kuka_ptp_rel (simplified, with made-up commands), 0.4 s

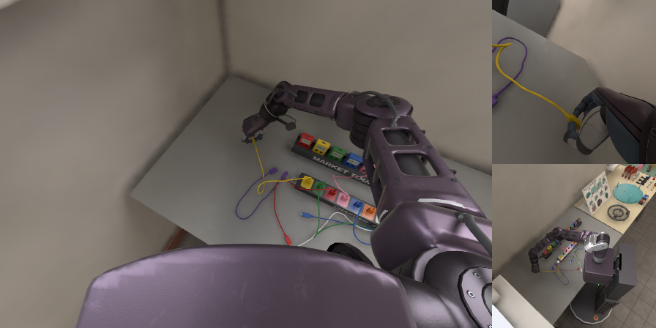R joints 71 22 -103 60 -52 55 91, 507 -21 844, -1 3 -100, -30 95 3, 0, tips 15 29 90, 16 46 91, 6 37 53, -9 35 48, -18 35 43. Torso joints 730. Base. Head 0 63. Camera 123 2 1430, 45 0 -89, 0 -100 0

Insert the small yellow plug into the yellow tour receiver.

PTP_REL {A1 -0.52, A2 -1.66, A3 0.41, A4 -3.38, A5 0.58, A6 1.42, A7 -1.19}
SET_base({forward -74.6, left -25.4, turn_left -0.18})
